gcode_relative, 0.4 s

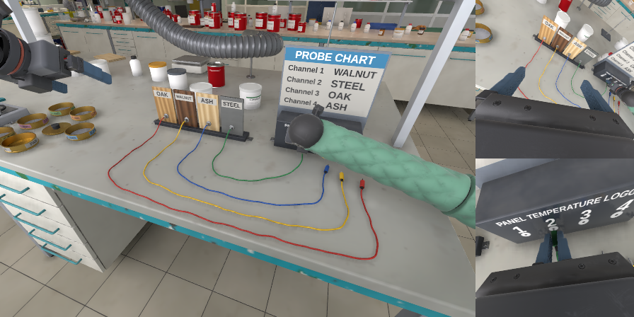R 842 18 954, 77 -3 -64, -4 -100 0, 11. L 511 508 1214, 81 2 -59, 18 -96 22, 110. Camera 142 32 1376, 77 25 -59, 31 -95 0

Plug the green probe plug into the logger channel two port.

T1 G91 G1 X9.8 Y0.4 Z0.1 A0.0 B0.0 C0.0 S0.1
T2 G91 G1 X-0.4 Y-0.1 Z0.2
